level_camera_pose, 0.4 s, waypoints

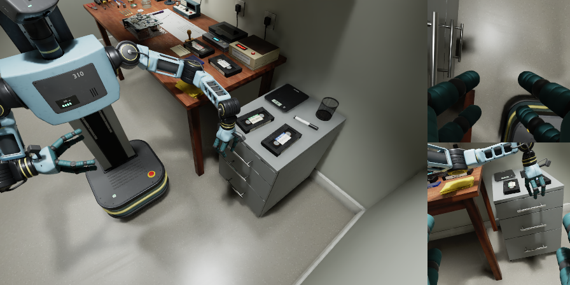R -432 556 428, 80 19 57, 54 21 -82, 112, tips 19 -66 131, 19 66 131, -19 66 131, -19 -66 131. L 45 757 578, -4 99 -15, -69 -14 -71, 34, tips 19 25 131, 19 -25 131, -19 -25 131, -19 25 131. Camera 1415, -1 77 63, 100 1 0
R392639357580519557554521418112t500500500i500500500m500500500r500500500 L511689394496599485431486429034t500500500i500500500m500500500r500500500

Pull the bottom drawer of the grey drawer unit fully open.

L514691383522593528429535439033
